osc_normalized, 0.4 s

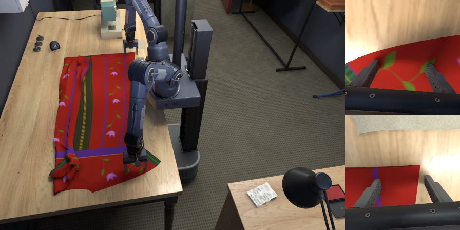R 221 -522 814, 2 -5 -100, -100 0 -2, 80. L 282 550 815, 1 5 -100, 100 0 1, 88. Base. Camera 287 1328 1980, -16 -69 -71, -98 19 4

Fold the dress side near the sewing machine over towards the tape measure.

[0.058, -0.002, -0.002, 0.000, 0.000, 0.000, -0.27, 0.060, -0.002, 0.000, -0.003, 0.010, -0.001, -0.42, 0.000, 0.000, 0.000]
